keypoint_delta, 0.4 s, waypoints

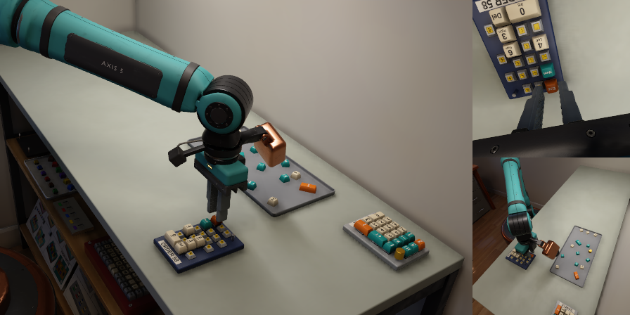R 14 610 832, 0 100 0, -56 0 83, 22. Camera 658, 4 51 86, 100 -8 0

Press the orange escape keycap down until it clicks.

R500498500488500518512500482
